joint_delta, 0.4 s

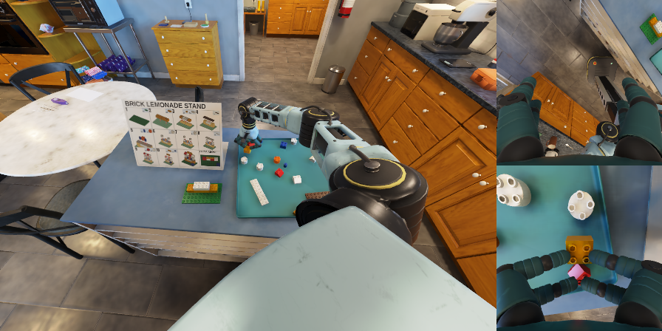R joints 60 49 -72 54 -103 74 151, 544 -436 43, 0 0 -100, 85 53 0, 20, tips 19 -17 109, 19 18 110, -19 9 105, -19 -9 105. L joints 2 135 27 87 139 -113 108, 356 353 564, 0 0 -100, 0 -100 0, 112, tips 19 66 131, 19 -66 131, -19 -66 131, -19 66 131. Torso joints 804. Base. Head -41 52. Camera 111 -50 646, 46 -40 -79, -66 -75 0

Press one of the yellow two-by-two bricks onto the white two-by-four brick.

R546630478842511587473485t500506496i500491494m500500500r500500500 L499500500500499501500500 B500500500 E501500
